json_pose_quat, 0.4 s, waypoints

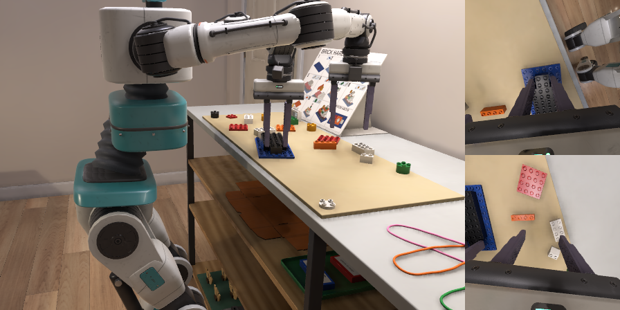R 572 -148 952, 0 0 -100, 89 -46 0, 77. L 369 -120 907, 0 0 -100, -96 29 0, 37. Base. Camera -67 -1140 1204, 28 91 -29, 96 -29 1
{"right": {"position": [0.572, -0.148, 0.952], "rotation": [0.001, 0.856, 0.517, -0.002], "gripper": 0.077}, "left": {"position": [0.369, -0.120, 0.907], "rotation": [0.001, 0.595, -0.804, 0.000], "gripper": 0.037}, "base": [0.000, 0.000, 0.000]}

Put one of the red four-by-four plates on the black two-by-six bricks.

{"right": {"position": [0.578, -0.096, 0.962], "rotation": [0.000, 0.875, 0.485, -0.002]}, "left": {"position": [0.369, -0.066, 0.939], "gripper": 0.077}}
